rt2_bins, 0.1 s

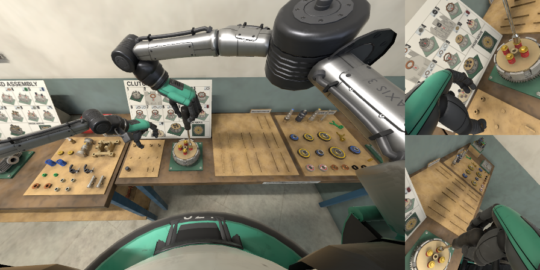R 427 34 279, -1 0 -100, -2 -100 0, 25, tips 15 25 125, 21 65 126, 4 66 126, -13 58 121, -28 60 109. L 446 216 114, -2 0 -100, -80 60 1, 60, tips 15 -9 124, 23 -84 126, 6 -84 125, -10 -41 66, -21 -39 59. Base. Head -3 51. Camera 80 -3 595, 62 -3 -78, -5 -100 0

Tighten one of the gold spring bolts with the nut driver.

0 128 128 128 128 128 128 226 128 126 128 128 130 128 128 129 128 128 128 128 128 128 128 128 128 128 128 128 128 95 128 128 128 128 128 128 128 128 128 128 128 128 128 128 128 128 128 128 128 128
